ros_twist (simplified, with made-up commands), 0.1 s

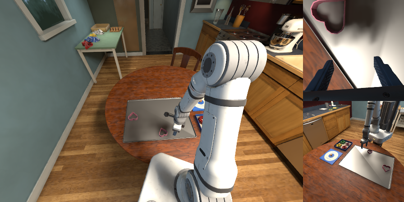R 374 119 820, 0 -1 -100, 100 -1 0, 70. Base. Camera -2 175 1517, 62 22 -75, 33 -94 0

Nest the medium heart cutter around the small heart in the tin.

twist: {linear: {x: -0.075, y: 0.191, z: -0.037}, angular: {x: 0.02, y: -0.04, z: -0.32}}
gripper: {position: 0.070}
cmd_vel: {linear: {x: 0.000, y: 0.000}, angular: {z: 0.00}}
